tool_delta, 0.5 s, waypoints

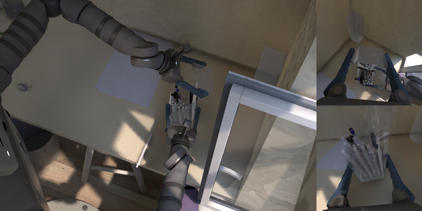R 88 1734 819, 9 37 93, 99 3 -11, 94. L 141 1527 835, 74 67 2, 2 1 -100, 94. Camera 1805, 0 90 44, 100 0 0

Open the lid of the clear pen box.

R498497502500499497483 L530501549500518499489
